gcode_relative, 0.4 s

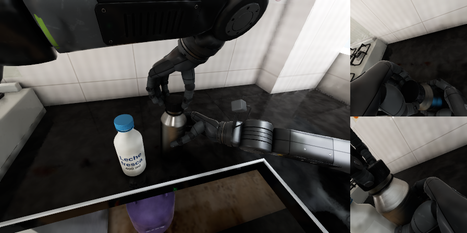R 453 -112 93, 8 93 -36, 100 -9 0, 64, tips 15 2 125, 21 80 125, 4 81 126, -13 82 122, -27 78 109. L 447 -116 209, -2 -4 -100, -80 -59 4, 42, tips 15 -18 124, 21 -76 126, 3 -74 126, -12 -68 122, -27 -71 109. Camera 143 -27 407, 75 -23 -62, -26 -96 3

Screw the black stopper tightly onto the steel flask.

T1 G91 G1 X0.0 Y0.0 Z0.0 A0.0 B0.0 C0.0 S49.1
T2 G91 G1 X-0.7 Y0.4 Z-2.2 A-0.3 B0.4 C0.1 S27.0
T2 M100 (thumb) 1.0 -9.8 -4.9
T2 M100 (index) 0.0 5.0 -1.8
T2 M100 (middle) 0.2 2.4 -0.8
